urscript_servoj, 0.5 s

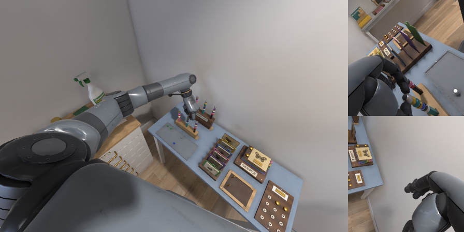R joints 62 138 -79 68 -43 86 112, 255 -683 1361, -26 -12 -96, 93 24 -28, 96, tips 17 -13 122, 29 106 123, 6 107 125, -18 107 121. L joints 52 34 -51 68 98 -82 -87, 575 107 959, 1 1 -100, 49 87 1, 6, tips 16 -30 107, 25 -60 109, 6 -45 63, -13 -42 57. Torso joints 813. Base. Head 22 53. Camera 120 26 1559, 56 23 -80, 37 -93 0
servoj([1.0771, 2.4114, -1.3795, 1.1853, -0.7489, 1.5038, 1.9558]) # right
rq_move(0) # right
set_thumb([0.017, -0.013, 0.122]) # right
set_index([0.029, 0.106, 0.123]) # right
set_middle([0.006, 0.107, 0.125]) # right
set_ring([-0.018, 0.107, 0.121]) # right
servoj([0.9126, 0.5950, -0.8987, 1.1796, 1.7043, -1.4371, -1.5228]) # left
rq_move(240) # left
set_thumb([0.016, -0.030, 0.107]) # left
set_index([0.025, -0.060, 0.109]) # left
set_middle([0.006, -0.045, 0.063]) # left
set_ring([-0.013, -0.042, 0.057]) # left
set_torso([0.813])
set_base([0.000, 0.000, 0.0000])
set_head([0.3813, 0.9226])

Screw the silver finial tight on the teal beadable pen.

servoj([1.0759, 2.4075, -1.3787, 1.1792, -0.7489, 1.5058, 1.9542]) # right
set_index([0.029, 0.106, 0.124]) # right
servoj([0.5885, 0.8166, -0.8470, 1.7237, 1.1259, -0.8980, -0.2678]) # left
rq_move(228) # left
set_thumb([0.017, -0.028, 0.107]) # left
set_index([0.026, -0.065, 0.109]) # left
set_middle([0.006, -0.044, 0.073]) # left
set_ring([-0.013, -0.040, 0.066]) # left
set_base([0.000, 0.000, 0.0001])
set_head([0.3801, 0.9225])
